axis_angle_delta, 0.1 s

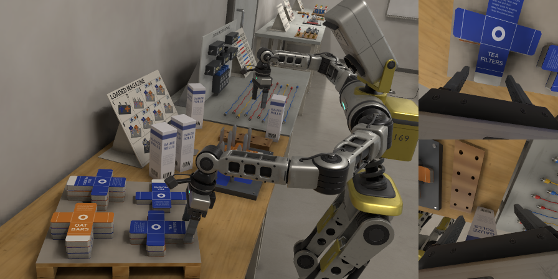R 410 -430 168, 0 0 -100, 40 -92 0, 110. L 525 486 90, 20 6 -98, 27 -96 0, 82. Base. Camera 358 1423 771, 13 -91 -40, -98 -18 9

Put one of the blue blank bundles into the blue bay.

right position: 0.0 0.0 0.0
left position: 0.0 0.0 0.0; gripper: 4.2
base: 0.0 0.0 0.0
